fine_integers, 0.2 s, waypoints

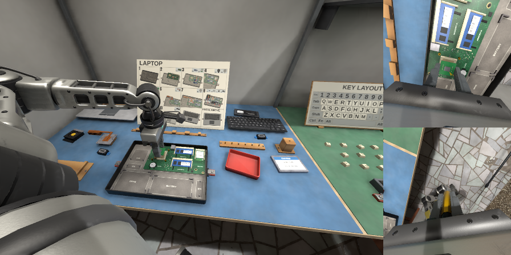R 290 -290 195, 0 0 -100, -39 -92 0, 16. L 320 348 41, 0 0 -100, -87 -50 1, 34. Base. Head 36 39. Camera 109 50 423, 63 46 -63, 59 -81 0
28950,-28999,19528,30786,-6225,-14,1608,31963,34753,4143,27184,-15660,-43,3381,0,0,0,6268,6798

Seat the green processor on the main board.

28952,-28999,19535,30787,-6227,-16,0,31904,34833,3143,27189,-15656,-34,2374,12,0,1,6264,6798
